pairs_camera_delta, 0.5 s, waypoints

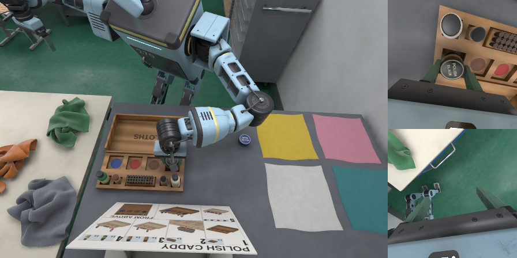R -696 -391 893, -4 54 84, -89 -40 21, 110. L -86 126 766, -4 55 83, -100 -5 -2, 53. Base. Camera 770, 4 -54 -84

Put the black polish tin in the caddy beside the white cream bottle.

R: position x=+0 y=+0 z=+0 | L: position x=-1 y=+7 z=+10 grip=-8
